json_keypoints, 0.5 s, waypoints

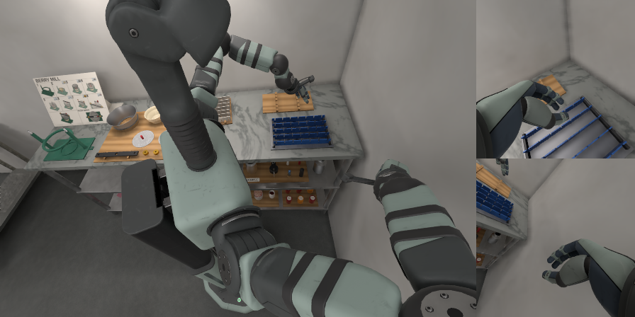R 483 -134 301, 14 9 -99, 85 49 17, 14, tips 13 26 105, 20 53 106, 5 52 106, -9 34 55. L 555 354 199, 41 -35 -84, -44 -88 16, 14, tips 13 -26 105, 20 -53 105, 5 -52 105, -8 -34 55. Base. Camera 85 -301 862, 9 58 -81, 93 -34 -13
{"right": {"points": [465.2, -144.6, 419.6, 468.1, -142.6, 298.5, 497.0, -125.8, 304.2], "thumb": [12.6, 26.0, 104.9], "index": [20.0, 52.6, 105.6], "middle": [5.0, 52.3, 105.5], "ring": [-8.6, 34.0, 55.4]}, "left": {"points": [505.1, 396.2, 299.7, 547.1, 338.7, 201.7, 562.0, 368.7, 196.3], "thumb": [12.6, -26.0, 104.7], "index": [20.3, -52.9, 105.1], "middle": [4.8, -52.2, 105.3], "ring": [-8.4, -33.7, 55.5]}, "base": [0.0, 0.0, 0.000]}

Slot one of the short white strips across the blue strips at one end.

{"right": {"points": [465.0, -143.6, 420.1, 467.8, -141.8, 298.9, 496.9, -124.9, 304.7], "thumb": [11.9, 26.1, 105.0], "index": [20.0, 52.7, 105.6], "middle": [4.9, 51.8, 105.5], "ring": [-8.7, 33.9, 54.7]}, "left": {"points": [472.0, 538.3, 249.7, 502.1, 484.6, 145.3, 516.5, 515.4, 139.2], "index": [19.4, -52.5, 105.7], "middle": [4.8, -51.6, 105.2], "ring": [-8.4, -33.8, 55.0]}, "base": [-0.1, 0.0, 0.000]}
